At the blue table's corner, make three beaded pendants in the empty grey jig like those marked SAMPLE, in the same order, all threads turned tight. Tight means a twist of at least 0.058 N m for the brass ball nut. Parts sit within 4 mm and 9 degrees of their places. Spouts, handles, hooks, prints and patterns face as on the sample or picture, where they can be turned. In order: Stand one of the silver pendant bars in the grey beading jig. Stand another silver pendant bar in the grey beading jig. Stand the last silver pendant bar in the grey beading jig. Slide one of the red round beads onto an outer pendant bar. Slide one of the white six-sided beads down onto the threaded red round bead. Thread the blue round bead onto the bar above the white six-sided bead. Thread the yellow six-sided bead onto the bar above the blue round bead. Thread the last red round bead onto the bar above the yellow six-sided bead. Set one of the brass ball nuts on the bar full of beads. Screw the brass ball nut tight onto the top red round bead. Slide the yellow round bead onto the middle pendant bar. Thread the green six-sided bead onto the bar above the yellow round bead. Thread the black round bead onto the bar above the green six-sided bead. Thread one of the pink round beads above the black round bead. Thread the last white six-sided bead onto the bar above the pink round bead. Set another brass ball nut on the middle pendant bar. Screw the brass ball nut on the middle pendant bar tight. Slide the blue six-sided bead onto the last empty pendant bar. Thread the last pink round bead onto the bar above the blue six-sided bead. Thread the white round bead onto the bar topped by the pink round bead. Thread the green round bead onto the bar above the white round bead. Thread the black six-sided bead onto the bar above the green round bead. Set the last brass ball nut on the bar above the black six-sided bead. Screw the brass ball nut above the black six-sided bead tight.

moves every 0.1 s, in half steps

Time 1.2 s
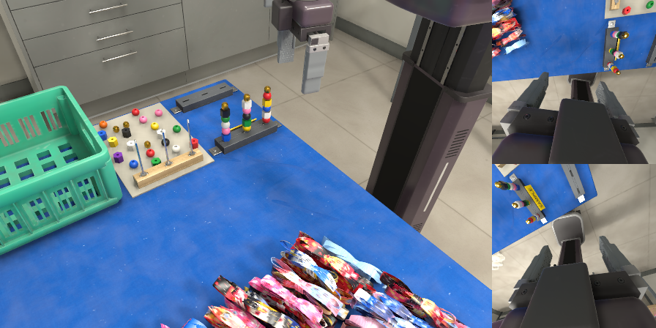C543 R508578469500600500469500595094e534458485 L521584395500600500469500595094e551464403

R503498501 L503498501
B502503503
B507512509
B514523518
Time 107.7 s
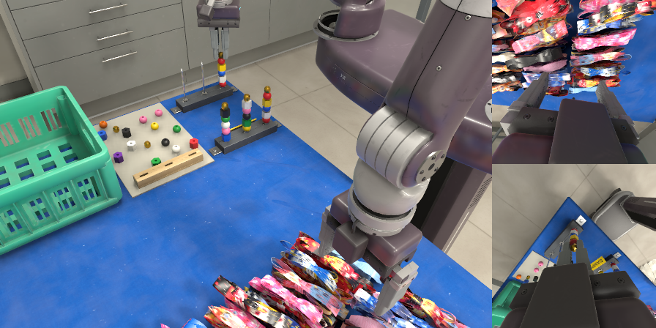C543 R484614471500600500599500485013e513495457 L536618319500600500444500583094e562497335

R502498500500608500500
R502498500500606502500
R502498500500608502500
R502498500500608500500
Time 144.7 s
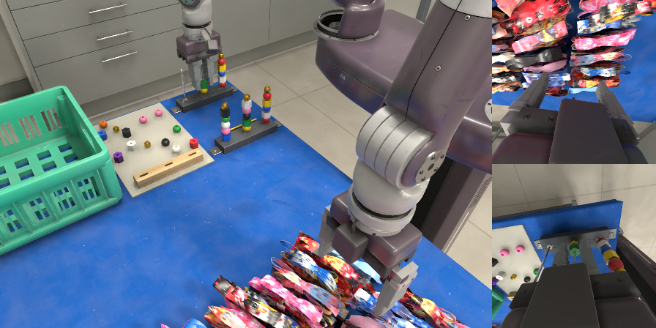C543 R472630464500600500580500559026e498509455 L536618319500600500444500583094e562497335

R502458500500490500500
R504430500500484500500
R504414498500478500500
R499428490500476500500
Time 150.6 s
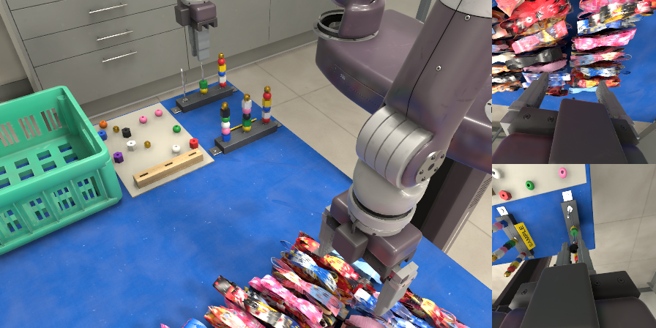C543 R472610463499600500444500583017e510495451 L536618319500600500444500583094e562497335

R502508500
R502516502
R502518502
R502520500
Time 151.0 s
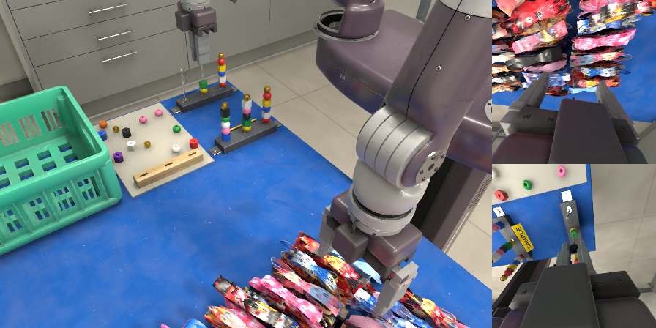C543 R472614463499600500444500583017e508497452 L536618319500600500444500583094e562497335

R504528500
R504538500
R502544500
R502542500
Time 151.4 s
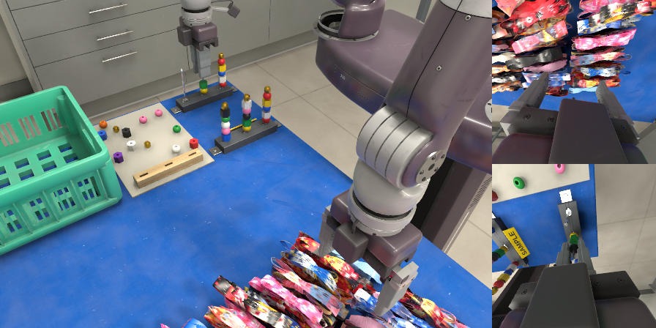C543 R472623463500600500444500583017e503502454 L536618319500600500444500583094e562497335

R502530500
R502514500
R502504500
R504500500500500500510
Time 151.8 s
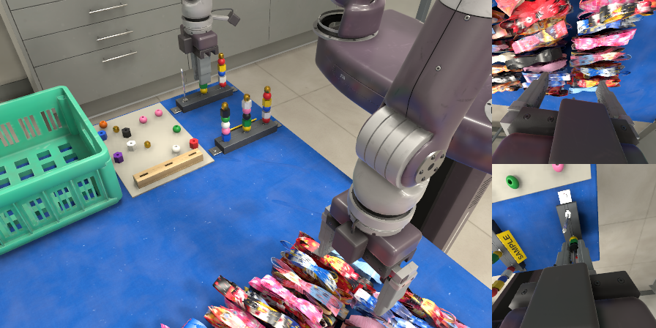C543 R472626463499600500444500583020e500505454 L536618319500600500444500583094e562497335

R502498500500500500509
hold
hold
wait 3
R491490491
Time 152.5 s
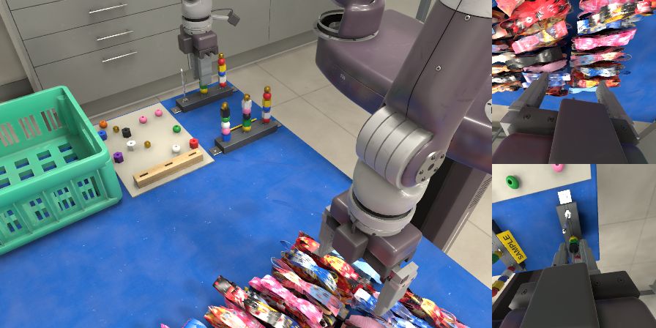C543 R472626463500600500444500583026e500506454 L536618319500600500444500583094e562497335

R474482478
R447488462
R424500447
R416510442
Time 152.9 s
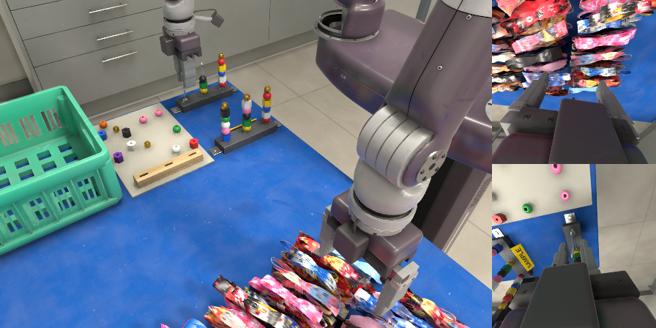C543 R461624455500600500444500583026e495507449 L536618319500600500444500583094e562497335

R420520442
R439526454
R460526471
R481520485
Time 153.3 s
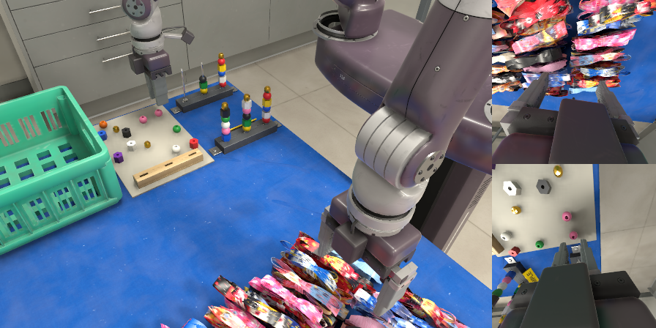C543 R446630445500600500444500583026e487516443 L536618319500600500444500583094e562497335

R496514496
R502506500
hold
R502498500
hold
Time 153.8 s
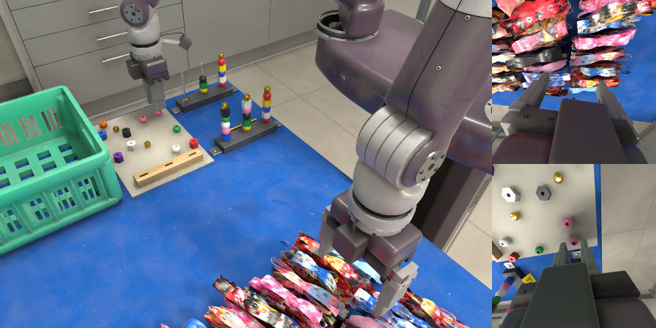C543 R445632444500600500444500583026e486518442 L536618319500600500444500583094e562497335

hold
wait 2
R502508500
R502520500
R502524500
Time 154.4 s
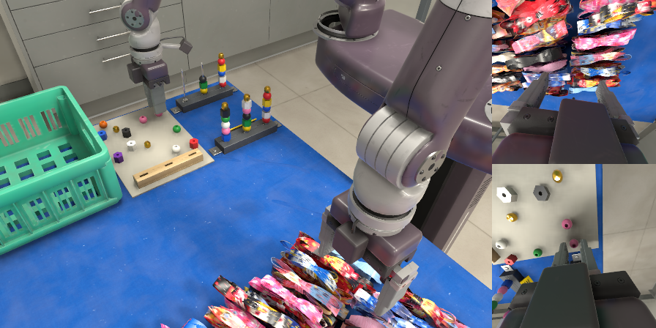C543 R445635444500600500444500583026e485520442 L536618319500600500444500583094e562497335

R502524500
R502516500
R504508500
R502502500
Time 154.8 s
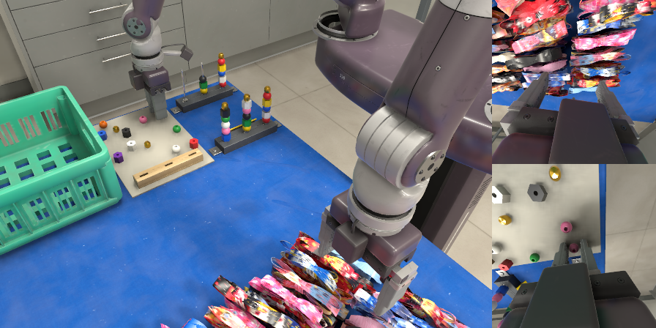C543 R445639444500600500444500583026e483523442 L536618319500600500444500583094e562497335

hold
hold
R502498500500500502474
hold
R502496500500500500500
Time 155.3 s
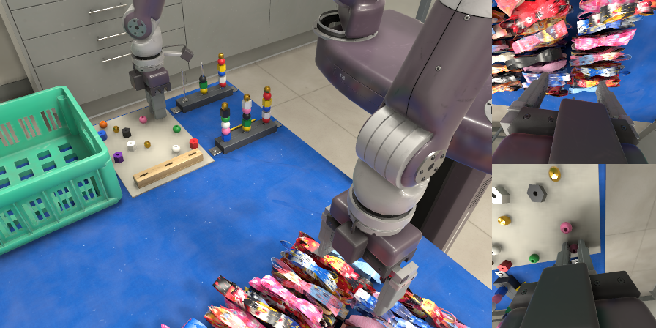C543 R445639444499600500444499583017e483523443 L536618319500600500444500583094e562497335

hold
hold
hold
R504482500
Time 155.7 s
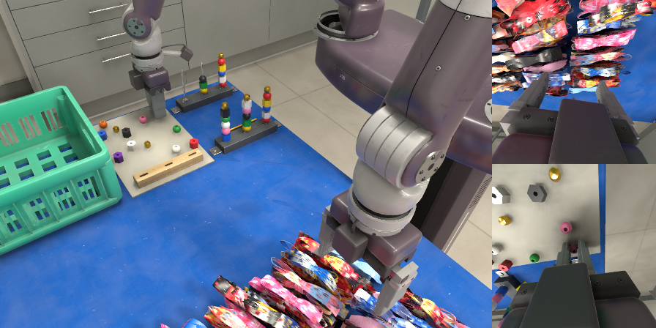C543 R445638444499600500444500583017e483523443 L536618319500600500444500583094e562497335

R504462500
R510434503
R519412511
R531408520
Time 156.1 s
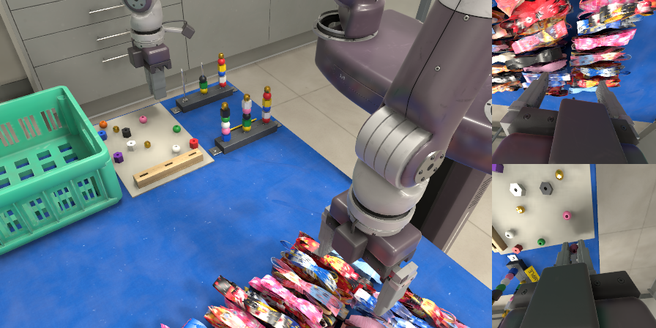C543 R448623446498600500444499583017e489512443 L536618319500600500444500583094e562497335

R544414529
R559426538
R569438545
R576456551
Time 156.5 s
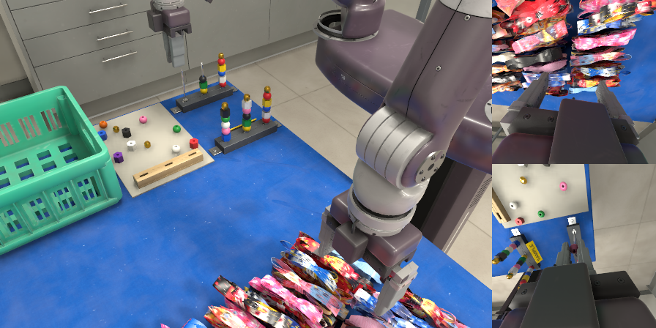C543 R461608455498600500444499583017e503498447 L536618319500600500444500583094e562497335

R578476551
R561496540
R542510527
R521514513
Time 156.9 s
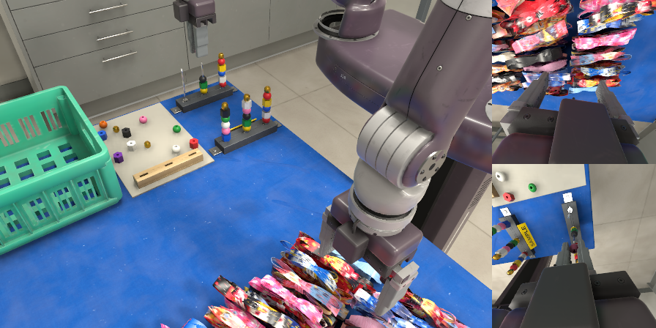C543 R472608462499600500444500583017e511494451 L536618319500600500444500583094e562498335

R508512503
hold
hold
hold
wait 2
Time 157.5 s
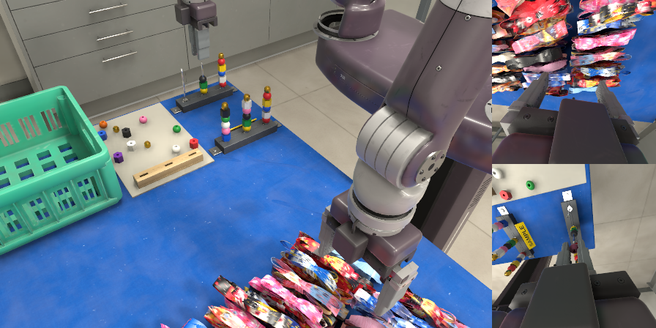C543 R472609463499600500444499583017e510495451 L536618319500600500444500583094e562497335

hold
hold
R502508500
R504518500
R504518500
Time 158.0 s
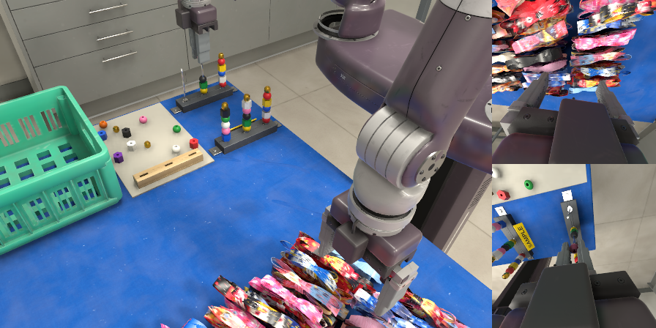C543 R472612463499600500444500583017e509496452 L536618319500600500444500583094e562497335

R502516502
R502520500
R502524500
R502528500
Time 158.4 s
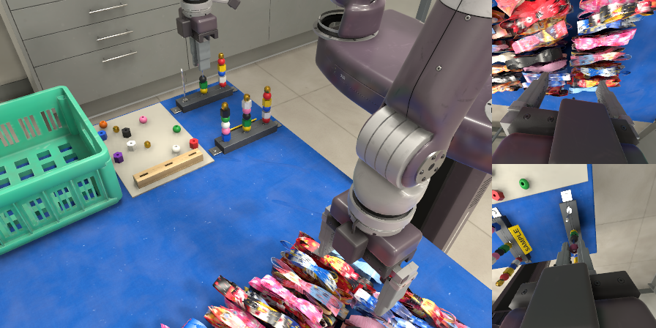C543 R472617463499600500444500583017e506499453 L536618319500600500444500583094e562497335

R502530500
R502522500
R504512500
R504504500
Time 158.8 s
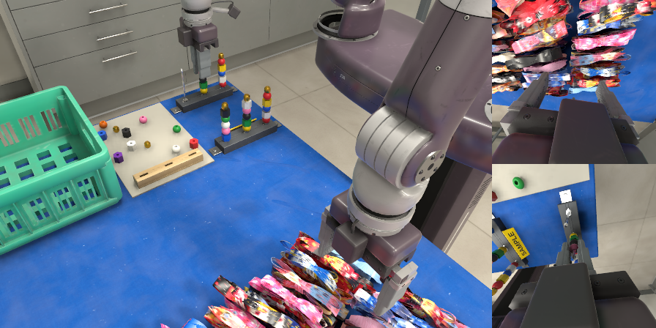C543 R472622463499600500444500583017e503502453 L536618319500600500444500583094e562497335

R502500500500500500510
R502498500500500500509
hold
hold
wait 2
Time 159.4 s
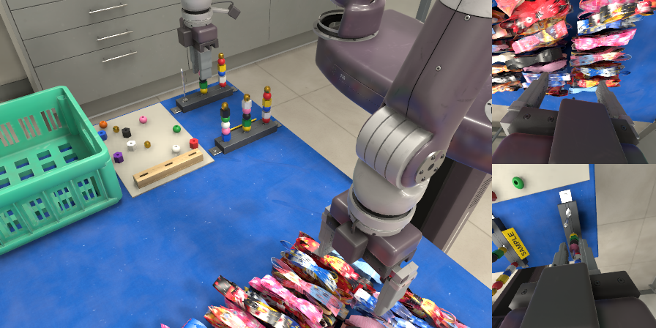C543 R472622463499600500444500583026e503503454 L536618319500600500444500583094e562497335

R502482498500504500500
R498464494500508500500
R486448477500514500500
R473442456500520500500
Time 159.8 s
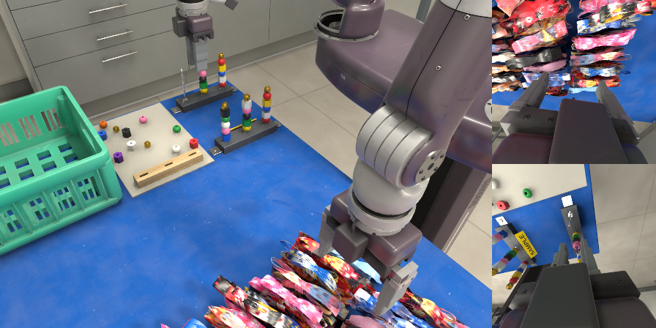C543 R469614459499600500451499587026e506498451 L536618320500600500444500583094e562497335

R457458437500524500500
R447484426500524500500
R442506422498524500500
R442518420498524500500
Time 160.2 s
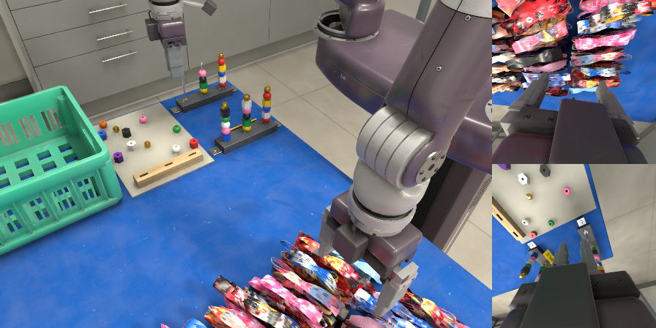C543 R458611443500600500468500595026e502499442 L536618319500600500444500583094e562497335

R444526422498522500500
R446534424498522502500
R448540423498524502500
R449542425500524502500
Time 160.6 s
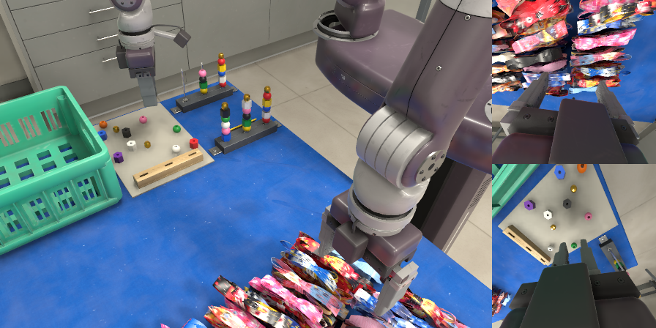C543 R446619426500600500485500599026e492508433 L536618319500600500444500583094e562497335

R451548429500524502500
R455550437498522502500
R469542454498522502500
R480534471498522502500
